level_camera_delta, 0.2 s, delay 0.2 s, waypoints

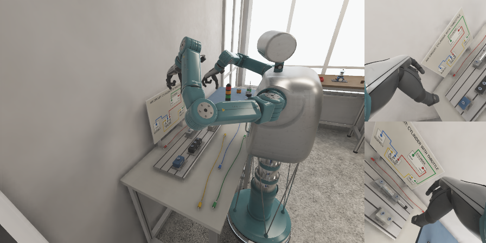R 161 386 1133, 6 99 13, -88 -1 47, 45, tips 15 3 124, 16 82 116, 6 44 75. L -58 271 793, -8 100 -4, 73 3 -68, 45, tips 15 -3 124, 15 -82 115, 6 -43 74. Base. Camera 1589, -4 49 87, 100 9 0

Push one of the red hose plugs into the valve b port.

R493500552508497496486t500512484i501490492m500500500 L483501522497515506486t500488485i501506492m500500499 B500500500
